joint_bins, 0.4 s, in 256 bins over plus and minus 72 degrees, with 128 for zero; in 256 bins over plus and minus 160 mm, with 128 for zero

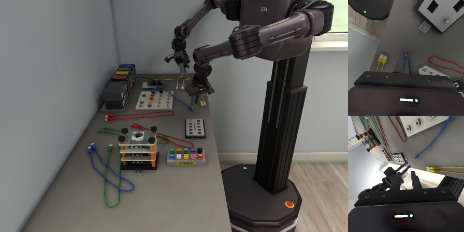R joints 73 111 -108 119 -31 38 -32, 314 -315 153, 28 76 -59, -61 -34 -72, 27. L joints 81 -2 -111 92 -49 -10 89, 337 -169 59, -1 -34 -94, 100 -3 0, 14. Torso joints 780. Base. Camera 989 882 640, -40 -79 -47, -88 47 -3

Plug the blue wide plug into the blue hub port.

128 128 128 128 128 128 128 62 127 127 128 127 128 128 126 33 128 128 128 128
